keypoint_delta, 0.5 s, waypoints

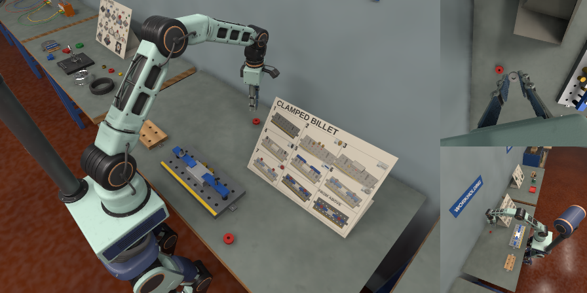R 87 708 896, 0 100 0, -34 0 -94, 26. Base. Camera 869, -5 73 69, 100 7 0

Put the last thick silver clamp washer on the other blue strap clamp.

R405503330496501474503501527
